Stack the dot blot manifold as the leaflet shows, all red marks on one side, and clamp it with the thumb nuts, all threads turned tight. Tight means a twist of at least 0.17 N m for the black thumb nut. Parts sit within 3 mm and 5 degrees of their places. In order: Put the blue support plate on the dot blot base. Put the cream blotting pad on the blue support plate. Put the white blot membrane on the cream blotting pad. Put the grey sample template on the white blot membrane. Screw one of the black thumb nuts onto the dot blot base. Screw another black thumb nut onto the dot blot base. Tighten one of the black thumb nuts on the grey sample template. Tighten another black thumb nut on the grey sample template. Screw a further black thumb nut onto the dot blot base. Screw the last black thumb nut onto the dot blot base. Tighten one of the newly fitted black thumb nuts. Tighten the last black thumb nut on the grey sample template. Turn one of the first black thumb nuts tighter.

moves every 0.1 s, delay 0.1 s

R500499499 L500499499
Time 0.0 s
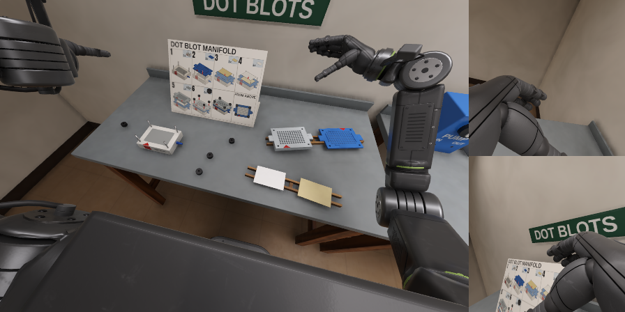C556 R550550358409540512495461592081t513490603i518589604m503590605r489590602l476588586e595592276 L414543348510545589600496491081t513510603i518411604m503411605r489410602l476412586e391500251

R500498499 L500498499
R500494499e500494500 L500494499e500494501
R500488498e500488500 L500488498e500488501
R501481498e500481500 L500481498e500481502
R501475498e499477501 L500475498e500477501
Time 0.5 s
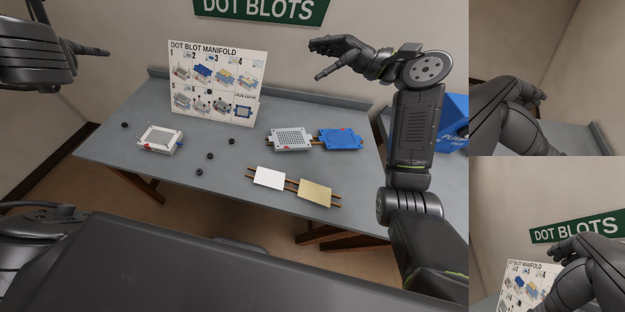C556 R550550358409540512494461592081t513490603i518589604m503590605r489590602l476588586e595591276 L414543348510545589600496491081t513510603i518411604m503411605r489410602l476412586e391499251

R501470499e500472502 L501469499e501474500
R500468499e500471503 L501467499e501473499
R500470499e500472502 L500469499e501473500
R500472499e500473501 L500472498e500473501
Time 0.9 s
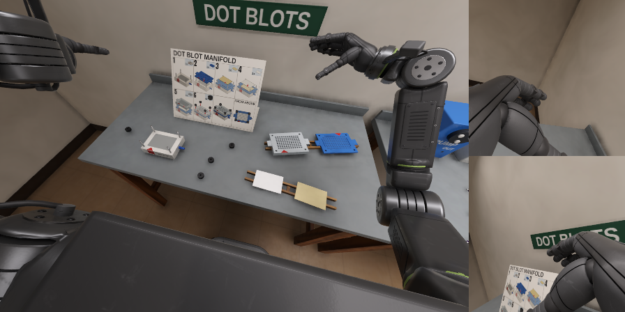C556 R550548358409540512494461592081t513490603i518589604m503590605r489590602l476588586e595590277 L414541348510545589600496491081t513510603i518411604m503411605r489410602l476412586e391499250

R500473499e500473500 L500473498e500473502
R500473499e500473500 L500473498e500473502
R500473498e500473500 L500473499e500473502
R501472498e500473501 L500472499e500473501
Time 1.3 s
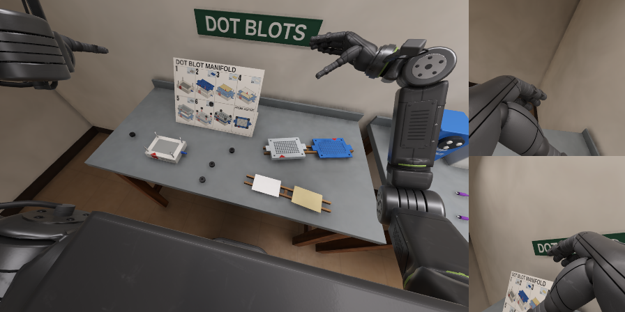C556 R550548358409540512494461592081t513490603i518589604m503590605r489590602l476588586e595590277 L414541348510545589600496491081t513510603i518411604m503411605r489410602l476412586e391499250

R501473498e499474500 L500473499e500474502
R501473499e499474501 L500473498e500473502
R500473499e499474500 L500473498e500473502
R500473499e500473500 L500473498e500473502
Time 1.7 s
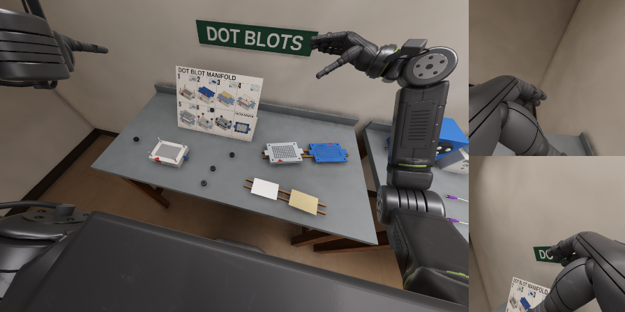C556 R550548358409540512495461592081t513490603i518589604m503590605r489590602l476588586e595590277 L414541348510545589600496491081t513510603i518411604m503411605r489410602l476412586e391499250

R500473498e500473500 L501472499e500473502
R500472498e500473500 L501472499e501473502
R500473499e500474501 L501473499e501473502
R500474499e499475501 L500475498e500474502
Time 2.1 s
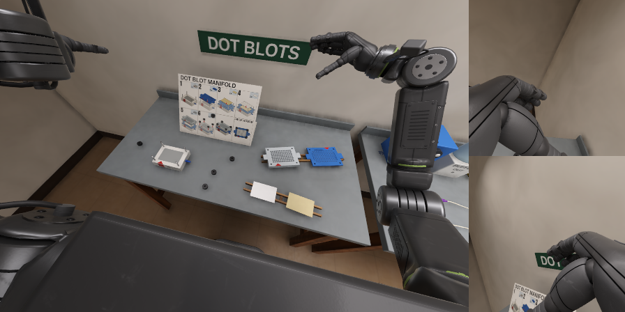C556 R550548358409540512495461592081t513490603i518589604m503590605r489590602l476588586e595590277 L414541348510545589600496491081t513510603i518411604m503411605r489410602l476412586e391498250

R500474499e499474500 L500474498e500474502
R500475498e499475499 L500475498e499474503
R500479498e499476498 L500478499e499474505
R501485498e499483498 L500485499e499481505
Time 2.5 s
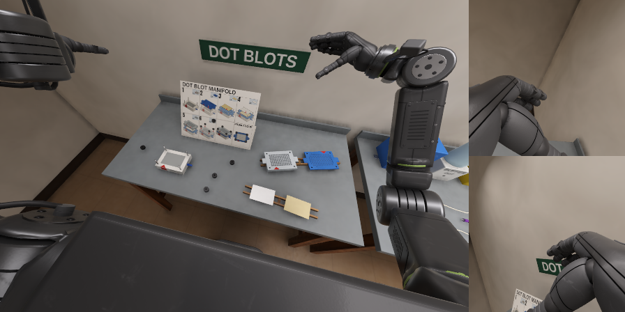C556 R550549358409540512495461592081t513490603i518589604m503590605r489590602l476588586e595590276 L414541348510545589600496491081t513510603i518411604m503411605r489410602l476412586e391499250

Re499490499
hold
R500498499
L500498498
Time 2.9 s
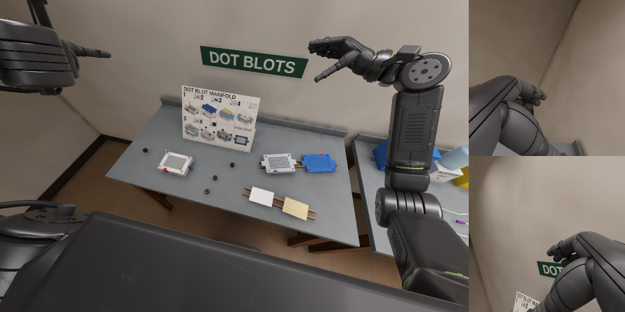C556 R550551358409540512495461592081t513490603i518589604m503590605r489590602l476588586e595592276 L414543348510545589600496491081t513510603i518411604m503411605r489410602l476412586e391500251

hold
hold
hold
Rt500498499i500503498m500501499
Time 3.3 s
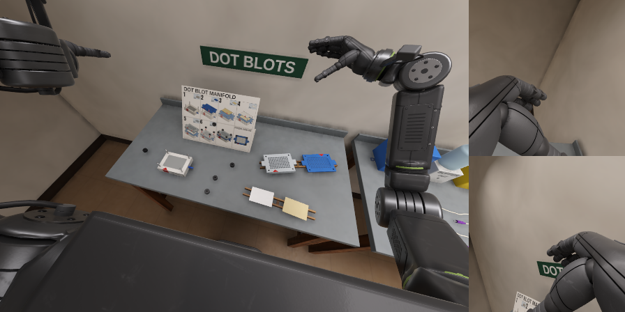C556 R550550358409540512495461592081t513490603i518589604m503590605r489590602l476588586e595592276 L414543348510545589600496491081t513510603i518411604m503411605r489410602l476412586e391500251

Rt500491496i500510495m500507497r500504498l500501499
Rt500485491i500515491m500511494r500511494l499506496
Rt499483489i500518488m500517489r500514491l499511491
Rt498487490i500513490m500512491r500514490l499514488
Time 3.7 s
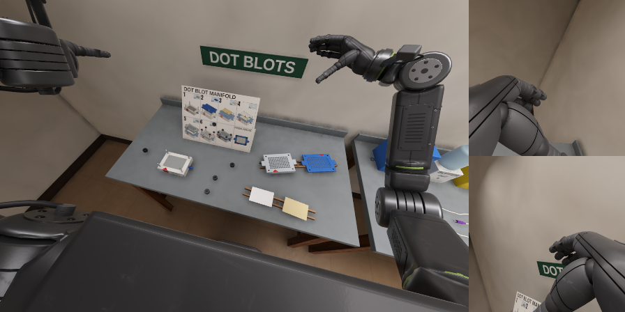C556 R550550358409540512495461592081t513479598i518600598m503598601r489597599l476590584e595592276 L414543348510545589600496491081t513510603i518411604m503411605r489410602l476412586e391500251

Rt498493493m500509492l498513487
Rm500505495r500508494
Rt500499498
Rt502499499
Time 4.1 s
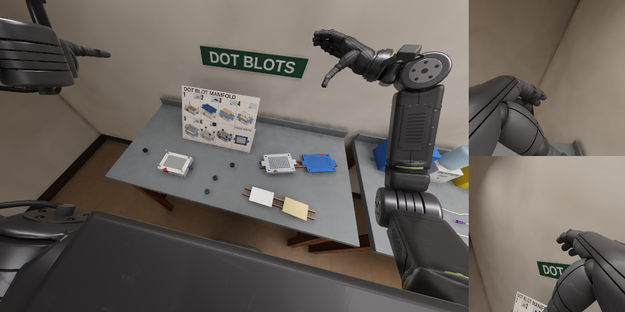C556 R550550358409540512495461592081t511469589i518610590m503609591r489609589l474605571e595592276 L414543348510545589600496491081t513510603i518411604m503411605r489410602l476412586e391500251

B505502496
B515505488
B528509478
B539512469
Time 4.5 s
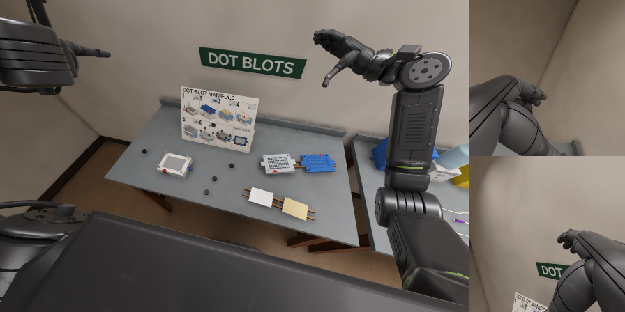C556 R550550359409540512495460592081t513469589i518610590m503610591r489611588l474605570e595592279 L414542349510544589600496491081t513510603i518411604m503411605r489410602l476412586e391500257

B547514463
B552516459
B553516457
B552516458
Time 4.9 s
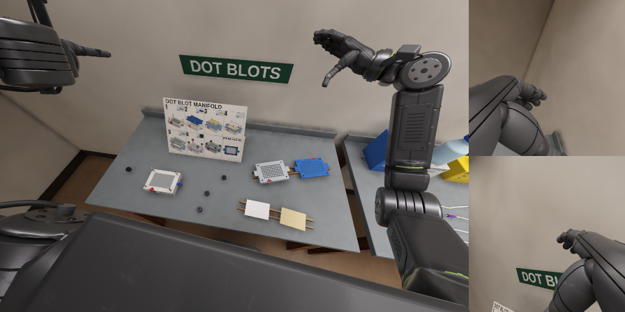C556 R550550358409540512495461592081t513468589i518610590m503610591r489611588l474605570e596592277 L414543348510545589600496491081t513510603i518411604m503411605r489410602l476412586e391500255

B547514462
B540512468
B530509475
B519506485
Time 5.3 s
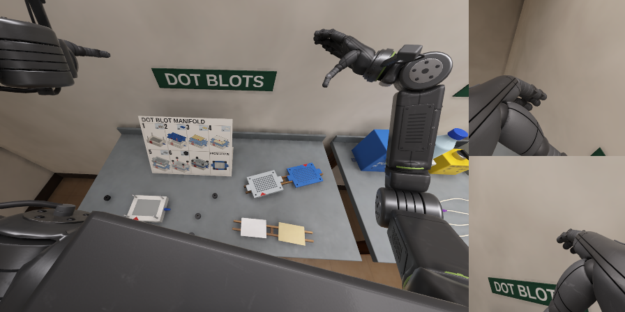C556 R550550358409540512495461592081t513468589i518610590m503610591r489611588l474605570e596592275 L414543348510545589600496491081t513510603i518411604m503411605r489410602l476412586e391500251

hold
hold
hold
hold
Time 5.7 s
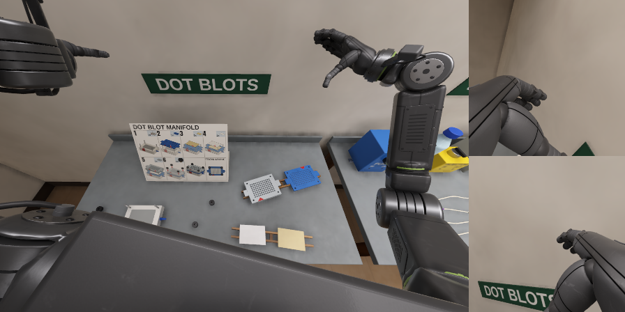C556 R550550357409540512494460592081t513468589i518610590m503610591r489611588l474605570e595592275 L413543347510545589600496491081t513510603i518411604m503411605r489410602l476412586e391500249

hold
hold
hold
hold
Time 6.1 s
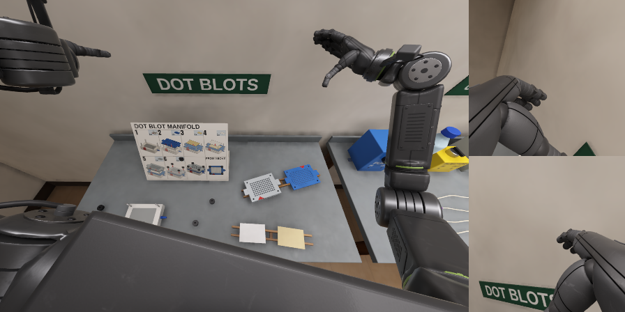C556 R550550358409540512494461592081t513468589i518610590m503610591r489611588l474605570e595592276 L414543348510545589600496491081t513510603i518411604m503411605r489410602l476412586e391500251

hold
R501502496500500496500
R503508498499500492500
R506522497498500486500
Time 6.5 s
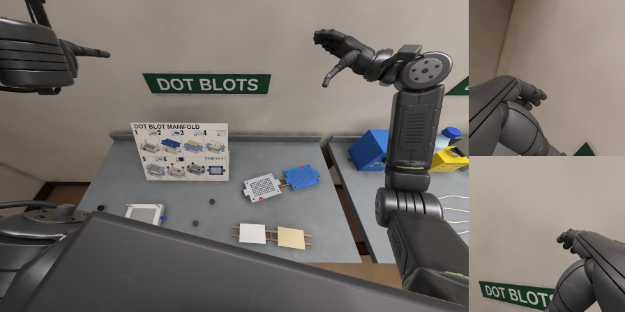C556 R550551358410542512494461592081t513468589i518610590m503610591r489611588l474605570e596591276 L414543348510545589600496491081t513510603i518411604m503411605r489410602l476412586e391500251

R510535495497500482500
R513547492497500481500
R515552490497500482500
R516556489497501483500
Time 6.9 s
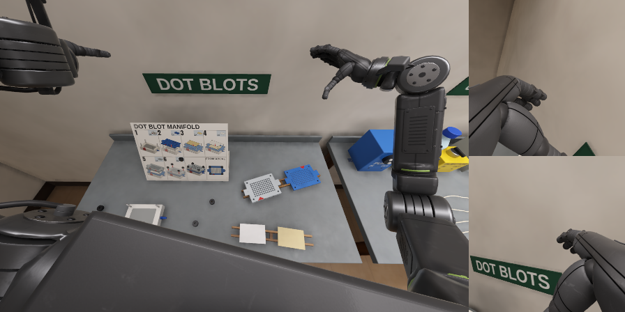C556 R554564356420560510486466593081t513468589i518610590m503610591r489611588l474605570e600592271 L414543348510545589600496491081t513510603i518411604m503411605r489410602l476412586e391500250

R515557490497501484500
R515558491498500485500
R515558491498500486500
R515558491498500486500
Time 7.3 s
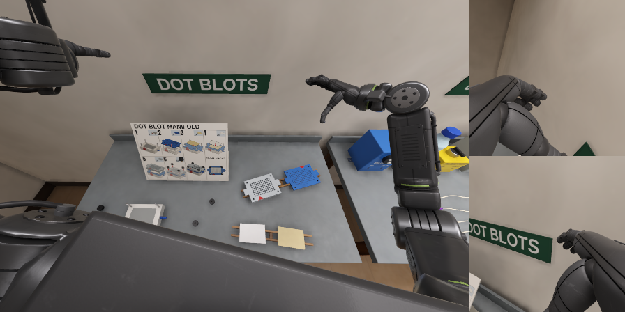C556 R559584354433573509481471594081t513468589i518610590m503610591r489611588l474605570e602597263 L414543348510545589600496491081t513510603i518411604m503411605r489410602l476412586e391500251

R515558491498500486500
R516558491498500487500
R516558491498500487500
R516559490498500487500
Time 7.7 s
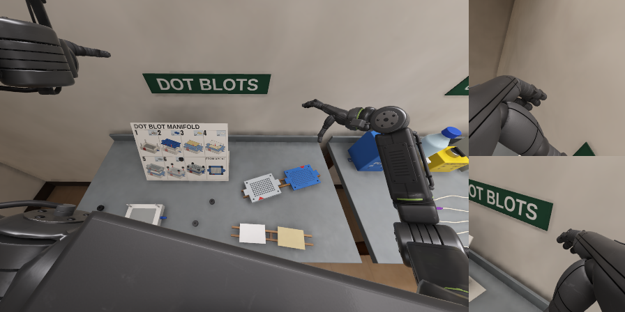C556 R565605351445583507477477595081t513468589i518610590m503610591r489611588l474605570e603600256 L414543348510545589600496491081t513510603i518411604m503411605r489410602l476412586e391500251

R515558490498500487500
R515558490498501487500
R515558491498501487500
R515558491498501487500
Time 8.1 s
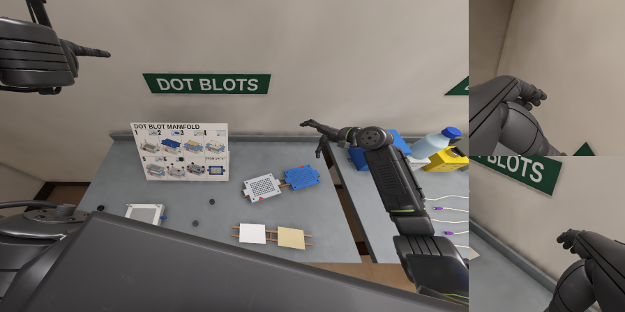C556 R571625348458591506475482595081t513468589i518610590m503610591r489611588l474605570e603603251 L414543348510545589600496491081t513510603i518411604m503411605r489410602l476412586e391500251

R514559491498500487500
R514559491498500486500
R514559491498500485500
R514559491498501484500
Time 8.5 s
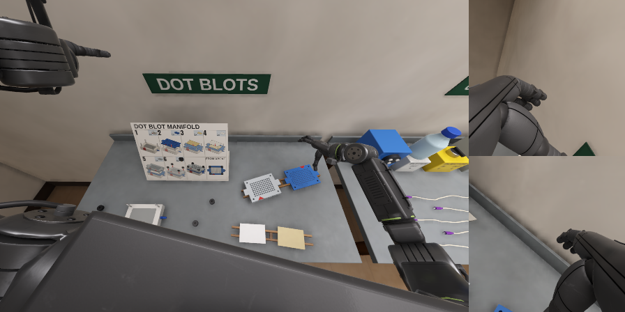C556 R576646346473596504473489596081t513468589i518610590m503610591r489611588l474605570e601606248 L414543348510545589600496491081t513510603i518411604m503411605r489410602l476412586e391500251

R513557491498501483500
R511549493498500484500
R508539494498500486500
R506528496499500489500
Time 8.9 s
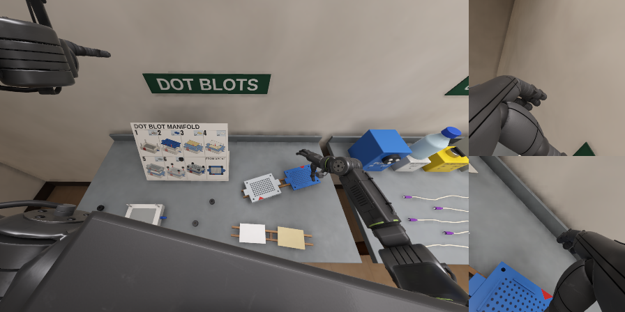C556 R581665343491600501472497596081t513468589i518610590m503610591r489611588l474605570e597609248 L414543348510545589600496491081t513510603i518411604m503411605r489410602l476412586e391500251

R504520497
R501511498500500496500
hold
R500500499
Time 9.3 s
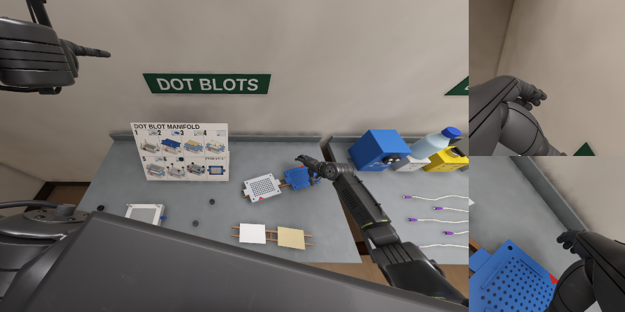C556 R583672342500600500472500596081t513468589i518610590m503610591r489611588l474605570e595610248 L414543348510545589600496491081t513510603i518411604m503411605r489410602l476412586e391500251

hold
hold
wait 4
R501508497
R502517495
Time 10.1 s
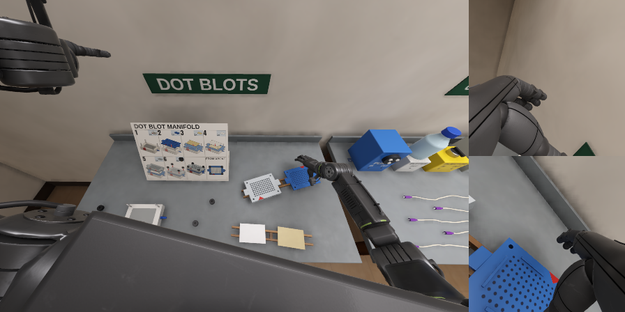C556 R583673342500600500472500596081t513468589i518610590m503610591r489611588l474605570e595610248 L414543348510545589600496491081t513510603i518411604m503411605r489410602l476412586e391500251

R502523495
R501522496
R501519498
R500515498t500503503i500495504m500497503r500496503l501497503
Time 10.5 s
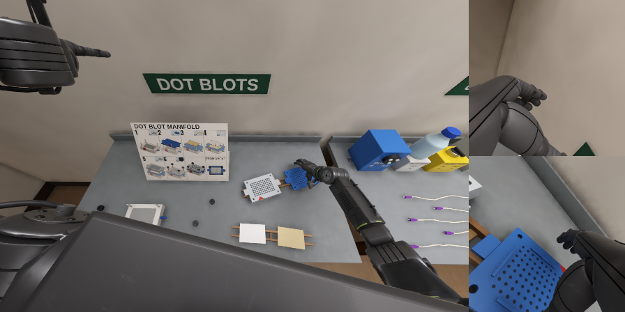C556 R583680341500600500472500596081t513468589i518610590m503610591r489611588l474605570e593612249 L414543348510545589600496491081t513510603i518411604m503411605r489410602l476412586e391500251

R500511499t500505504i500493505m500495504r500494505l502496505
R500507499i500493505r500494504
R500504499t500503503i500494505m500495504r500494504l501498503
Ri500495504m500496504r500494504l501496504
